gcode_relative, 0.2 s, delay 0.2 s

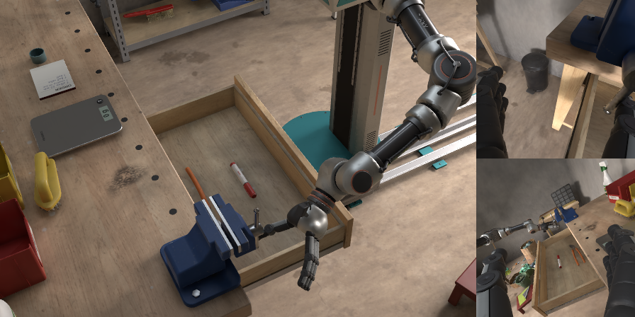R 657 -113 417, 10 99 -7, 91 -12 -41, 126, tips 0 -75 145, 23 74 147, 0 74 147, -23 74 147. L 618 728 147, 84 32 -44, 36 -93 1, 126, tips 0 87 138, 23 -74 147, 0 -74 147, -23 -74 147. Base. Camera 954 1358 1255, -26 -63 -73, -89 45 -6

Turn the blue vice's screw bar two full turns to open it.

T2 G91 G1 X-0.1 Y17.7 Z23.9 A0.0 B0.0 C0.0 S125.7
T2 M100 (thumb) 0.0 -5.7 2.0
